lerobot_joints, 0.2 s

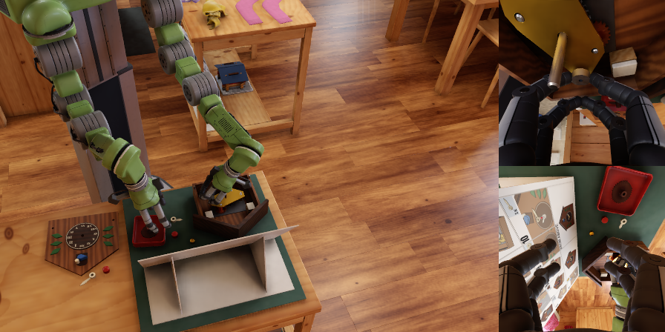R joints 15 7 77 38 127 157 -45, 570 -262 224, 13 22 -97, -86 51 0, 65, tips 19 -41 147, 18 40 146, -18 40 146, -18 -40 146. L joints -15 30 40 21 154 138 -84, 520 -35 74, -41 -33 -85, 63 -77 0, 19, tips 18 16 146, 18 -19 146, -18 -6 145, -18 6 145. Torso joints 687. Base. Camera 1288 -716 1277, -45 53 -72, 74 68 3
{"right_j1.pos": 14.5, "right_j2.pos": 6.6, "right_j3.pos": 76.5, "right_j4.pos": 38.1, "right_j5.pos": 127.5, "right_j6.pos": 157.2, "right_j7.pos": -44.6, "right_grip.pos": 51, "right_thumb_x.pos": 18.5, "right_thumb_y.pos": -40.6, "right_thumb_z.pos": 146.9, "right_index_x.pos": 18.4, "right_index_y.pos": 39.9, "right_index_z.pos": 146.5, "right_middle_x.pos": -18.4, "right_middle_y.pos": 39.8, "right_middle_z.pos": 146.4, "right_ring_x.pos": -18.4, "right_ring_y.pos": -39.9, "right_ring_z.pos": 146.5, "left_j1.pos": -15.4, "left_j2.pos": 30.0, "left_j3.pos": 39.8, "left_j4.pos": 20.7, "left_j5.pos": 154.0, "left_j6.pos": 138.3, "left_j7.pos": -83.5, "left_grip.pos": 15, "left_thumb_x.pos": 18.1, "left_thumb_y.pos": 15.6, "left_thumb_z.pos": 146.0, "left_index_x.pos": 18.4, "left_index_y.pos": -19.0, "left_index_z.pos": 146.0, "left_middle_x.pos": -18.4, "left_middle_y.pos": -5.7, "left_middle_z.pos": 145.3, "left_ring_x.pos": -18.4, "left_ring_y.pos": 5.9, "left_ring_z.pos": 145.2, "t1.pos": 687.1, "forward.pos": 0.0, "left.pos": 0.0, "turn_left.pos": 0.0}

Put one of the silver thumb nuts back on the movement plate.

{"right_j1.pos": 14.5, "right_j2.pos": 6.6, "right_j3.pos": 76.2, "right_j4.pos": 38.3, "right_j5.pos": 127.6, "right_j6.pos": 157.0, "right_j7.pos": -44.4, "right_grip.pos": 36, "right_thumb_x.pos": 18.5, "right_thumb_y.pos": -28.6, "right_thumb_z.pos": 146.9, "right_index_x.pos": 18.4, "right_index_y.pos": 28.0, "right_index_z.pos": 146.5, "right_middle_x.pos": -18.4, "right_middle_y.pos": 27.8, "right_middle_z.pos": 146.4, "right_ring_x.pos": -18.4, "right_ring_y.pos": -27.9, "right_ring_z.pos": 146.5, "left_j1.pos": -15.4, "left_j2.pos": 30.1, "left_j3.pos": 39.5, "left_j4.pos": 20.7, "left_j5.pos": 154.1, "left_j6.pos": 138.1, "left_j7.pos": -83.5, "left_grip.pos": 4, "left_thumb_x.pos": 18.1, "left_thumb_y.pos": 16.6, "left_thumb_z.pos": 146.0, "left_index_x.pos": 18.4, "left_index_y.pos": -19.0, "left_index_z.pos": 145.0, "left_middle_x.pos": -18.4, "left_middle_y.pos": -6.7, "left_middle_z.pos": 145.3, "left_ring_x.pos": -18.4, "left_ring_y.pos": 6.9, "left_ring_z.pos": 145.2, "t1.pos": 687.1, "forward.pos": 0.1, "left.pos": 0.0, "turn_left.pos": 0.0}
